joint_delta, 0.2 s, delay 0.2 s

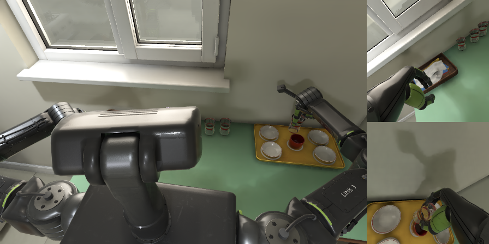R joints 87 54 -92 75 -122 64 -114, 623 -420 131, 3 5 -100, 82 -58 0, 36, tips 15 20 125, 24 71 126, 6 71 125, -10 43 56, -22 41 51. L joints 87 89 -84 129 71 -58 45, 409 317 181, 2 -12 -99, -100 5 -2, 21, tips 15 -29 124, 23 -65 126, 7 -65 125, -10 -40 66, -21 -39 60. Torso joints 381. Base. Camera -108 -97 819, 68 16 -71, 17 -98 -5

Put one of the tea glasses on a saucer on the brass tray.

R489503513367542449398486t501513498i499494499m500493498r500500500l500500500 L500500500500500500500499t500501500i500499500m500500500r500500500l500500500 B500500500
